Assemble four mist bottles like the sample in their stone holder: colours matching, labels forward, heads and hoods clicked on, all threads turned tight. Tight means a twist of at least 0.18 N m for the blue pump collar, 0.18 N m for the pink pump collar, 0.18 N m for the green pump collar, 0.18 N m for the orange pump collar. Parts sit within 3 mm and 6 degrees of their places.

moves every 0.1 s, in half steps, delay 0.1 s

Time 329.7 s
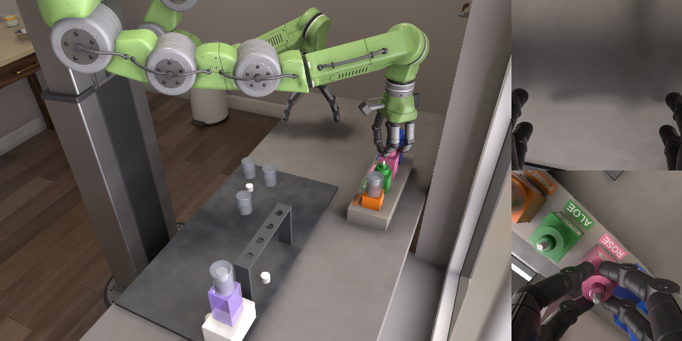C536 R573642463500600500472500596002t518491646i518509646m482511646r482490646e495584460 L533653528497599483599500483126t518574647i518426647m482426647r482574647e461614548

R497500499500530500500m500490496r500510495
R497500499500538500500t500507497i500490496m500489495r500511495
R495500498500540500500t500508497m500488495
R495498498499540498500t500509496i500488494m500487494r500513494
R495498498499540498500t500510496i500487494m500485494r500514494
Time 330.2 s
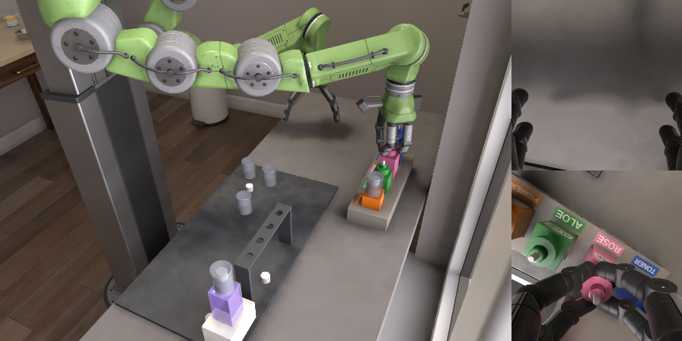C536 R573642463500600500496500600000t519493645i518506645m482510645r482493645e496584460 L533653528497599483599500483126t518574647i518426647m482426647r482574647e461614548

R496498500500538500500t500510495i500486493m500485493r500514493
R496496500502538499500
R495496498502540499500t499509496
R495496498500542500500
R496498500500494500500
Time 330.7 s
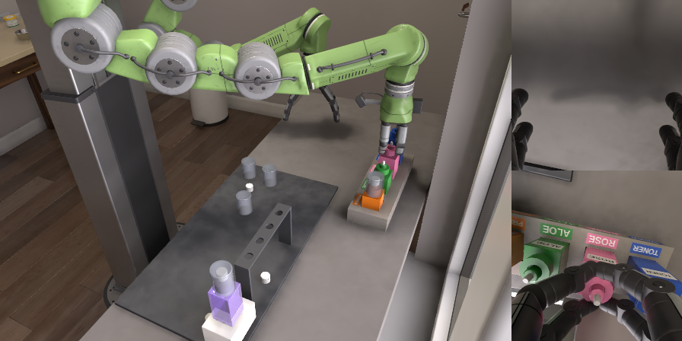C536 R573642463500600500529500596000t519495645i518504644m482509645r482495644e495586460 L533653528497599483599500483126t518574647i518426647m482426647r482574647e461614548

hold
hold
hold
hold
R496496497500486500500i500487494m500486494r500514494
